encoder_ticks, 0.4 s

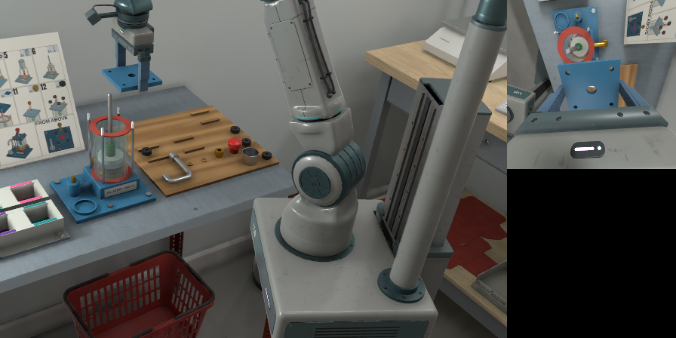R joints 40 22 -2 92 1 67 -71, 441 -342 1118, 0 0 -100, 47 -88 0, 100. Torso joints 555. Base. Camera 406 967 1750, -17 -82 -55, -99 13 12
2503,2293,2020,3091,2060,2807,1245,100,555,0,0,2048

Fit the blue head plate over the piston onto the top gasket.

2430,2279,2042,3078,2053,2835,1341,88,555,0,0,2048
